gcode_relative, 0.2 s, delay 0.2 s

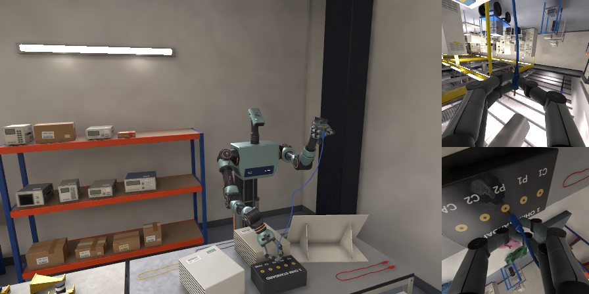R 728 -206 145, 46 36 -82, 10 89 45, 0, tips 0 -6 144, 12 14 147, -12 -1 143. L 758 3 751, 82 -57 -9, 57 82 0, 5, tips 0 12 144, 12 -10 146, -12 -11 146. Base. Camera 1746 -829 939, -93 31 -19, 32 95 -2

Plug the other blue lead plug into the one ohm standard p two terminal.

T1 G91 G1 X0.5 Y0.2 Z-6.2
T2 G91 G1 X0.0 Y0.0 Z0.0 A0.0 B0.0 C0.0 S0.0
